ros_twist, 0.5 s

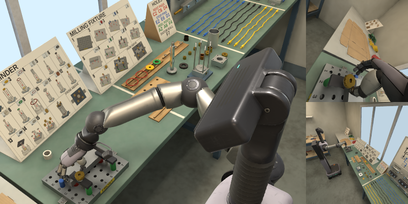R 563 24 936, 1 0 -100, 50 87 0, 35, tips 2 16 103, 20 63 105, 5 63 105, -8 34 55. Base. Camera -36 446 1819, 44 -62 -65, -82 -57 -1

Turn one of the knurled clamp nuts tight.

twist: {linear: {x: 0.004, y: 0.043, z: -0.001}, angular: {x: 0.00, y: 0.00, z: 0.00}}
gripper: {position: 0.034}
thumb: {thumb_x: 0.017, thumb_y: 0.002, thumb_z: 0.001}
index: {index_x: 0.000, index_y: 0.000, index_z: 0.000}
middle: {middle_x: 0.000, middle_y: 0.000, middle_z: 0.000}
ring: {ring_x: 0.000, ring_y: 0.000, ring_z: 0.000}
cmd_vel: {linear: {x: 0.000, y: 0.000}, angular: {z: 0.000}}
